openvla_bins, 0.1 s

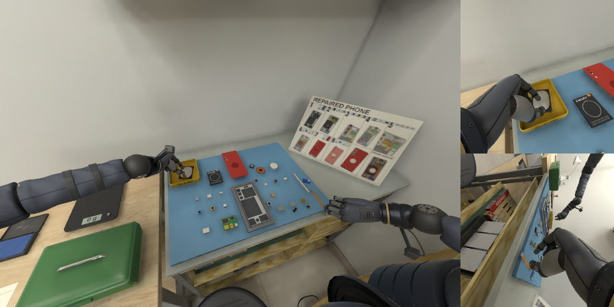R 372 198 569, -19 3 98, -98 8 -19, 7, tips 15 31 124, 15 62 125, 6 44 75, -10 40 66, -22 39 60. L -210 70 664, 45 55 71, 31 65 -70, 6, tips 15 -32 125, 16 -62 126, 7 -44 74, -10 -40 66, -21 -39 59. Base. Camera 1460, 0 -73 -68

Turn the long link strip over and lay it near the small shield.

128 129 128 137 128 129 19 128 128 128 128 128 128 128 128 128 128 128 128 128 128 128 128 128 128 128 128 128 14 128 128 128 128 128 128 128 128 128 128 128 128 128 128 128 128 128 128
